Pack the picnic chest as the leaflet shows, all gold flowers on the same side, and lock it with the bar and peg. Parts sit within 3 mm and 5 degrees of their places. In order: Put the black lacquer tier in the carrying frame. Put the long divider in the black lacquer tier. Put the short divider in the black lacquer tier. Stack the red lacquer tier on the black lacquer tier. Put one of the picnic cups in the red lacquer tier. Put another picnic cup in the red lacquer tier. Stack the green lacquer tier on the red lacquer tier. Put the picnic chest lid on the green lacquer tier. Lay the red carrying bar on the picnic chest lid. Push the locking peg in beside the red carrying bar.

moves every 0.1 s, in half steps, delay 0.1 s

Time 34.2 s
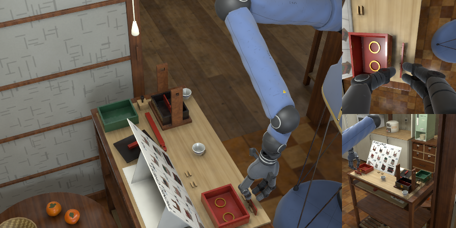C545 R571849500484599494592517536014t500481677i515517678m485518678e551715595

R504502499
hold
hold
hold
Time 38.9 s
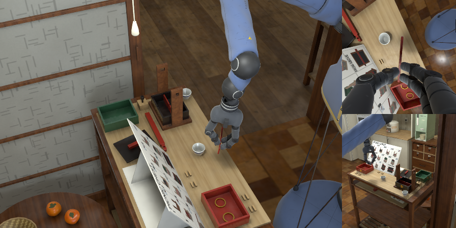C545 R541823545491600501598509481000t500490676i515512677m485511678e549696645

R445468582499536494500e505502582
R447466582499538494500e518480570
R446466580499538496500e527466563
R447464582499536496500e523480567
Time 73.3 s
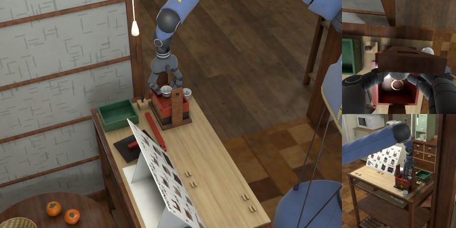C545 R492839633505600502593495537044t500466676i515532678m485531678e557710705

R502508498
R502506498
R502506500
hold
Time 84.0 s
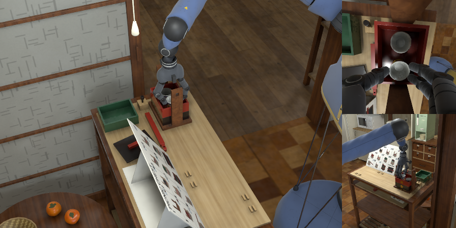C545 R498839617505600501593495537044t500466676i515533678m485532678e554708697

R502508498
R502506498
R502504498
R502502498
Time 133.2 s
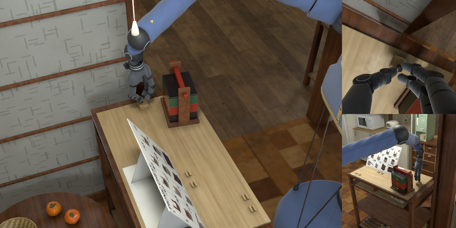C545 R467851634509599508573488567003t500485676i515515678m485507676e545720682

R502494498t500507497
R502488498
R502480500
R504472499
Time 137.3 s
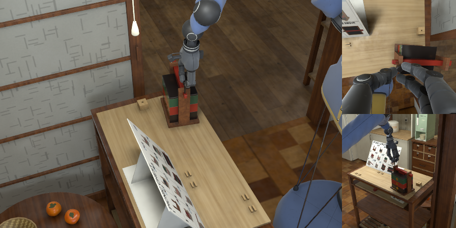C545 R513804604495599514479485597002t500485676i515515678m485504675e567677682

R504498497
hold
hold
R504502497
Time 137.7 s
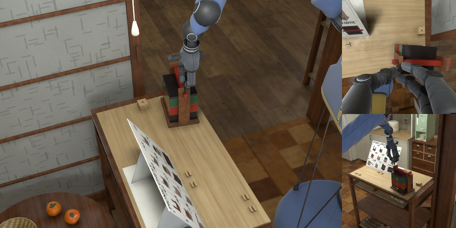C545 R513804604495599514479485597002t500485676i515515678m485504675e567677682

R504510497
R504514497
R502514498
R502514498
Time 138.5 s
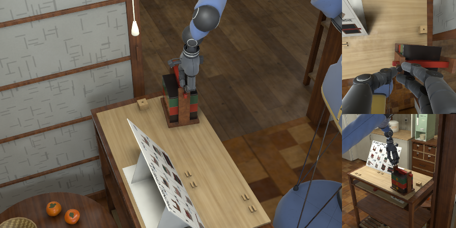C545 R513809604495599514479485597002t500485676i515515678m485504675e565678681

hold
R502498498
hold
Rt500505498i500491497
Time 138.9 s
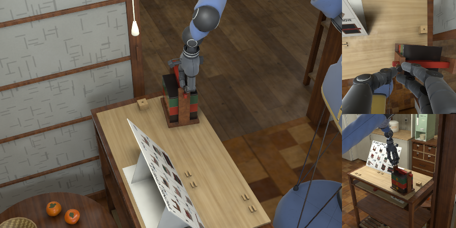C545 R513810604495599514479485597002t500485676i515515678m485504675e565679681

R504496497502500500500t500502499i500497499
Rt500499500i500501500m500501500
R502494498t500498500i500502500m500503500
R502490500t500497500i500503500m500504500
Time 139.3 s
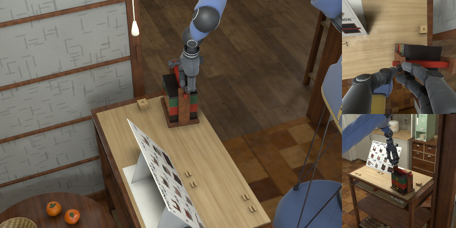C545 R513810604495599515479485597004t500484676i515516679m485504675e564679680

R504468499t500496500i500504500m500505501
R506442497498500500500t500488500i500511500m500518502
R514420498492500497500t500481500i500518499m500526502
R524412499487500494500t500480501i500519500m500528502
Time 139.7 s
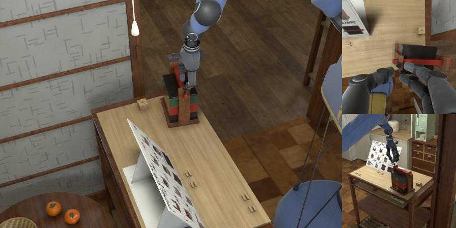C545 R514798604495599512479488597031t500471676i515527678m485521677e569674684

R534422499485500494500t500487500
R540434498487500494500i500507500e533486550
R536452497491500493500m500504500e527490535
R525468494494500497500
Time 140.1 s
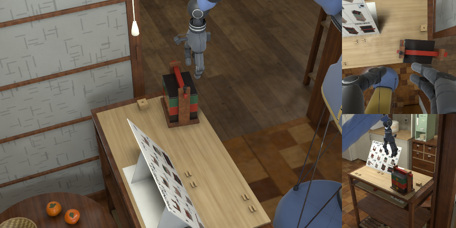C545 R521785604499600502479497598058t500459677i515540678m485539678e576671693

R513484494
hold
hold
hold
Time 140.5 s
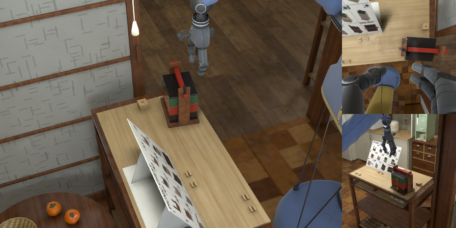C545 R523782603499600500479499598060t500458676i515540678m485540678e578670696

hold
hold
hold
hold
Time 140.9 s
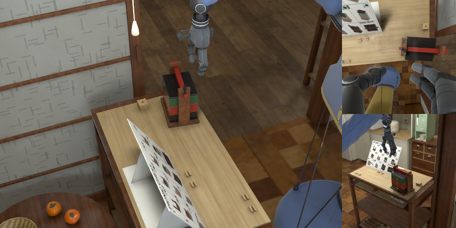C545 R523782603500600500479499598060t500458676i515540678m485540678e578670696

hold
hold
hold
hold
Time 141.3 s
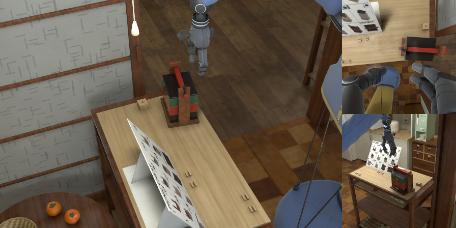C545 R523782603500600500479499598060t500458676i515540678m485540678e578670696

done
